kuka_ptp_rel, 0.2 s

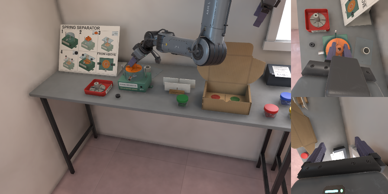R joints -10 12 -38 141 5 -106 150, 304 -57 335, 28 20 -94, 89 -43 17, 94. L joints -19 6 24 100 14 -48 21, 366 561 145, 42 52 -74, 78 -63 0, 24. Torso joints 620. Base. Camera -763 559 697, 82 -4 -57, -9 -99 -7

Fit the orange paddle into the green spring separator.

L: PTP_REL {A1 0.19, A2 -0.02, A3 -0.01, A4 -0.87, A5 -0.11, A6 0.71, A7 0.12}
L: GRIP(14.6)
